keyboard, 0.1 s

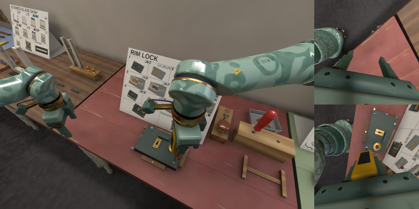R 64 374 194, 0 100 0, -4 0 100, 42. L -333 469 314, 0 100 0, -17 0 98, 76. Base. Head 0 48. Camera 565, 0 74 67, 100 0 0

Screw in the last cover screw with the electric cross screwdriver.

R> x40
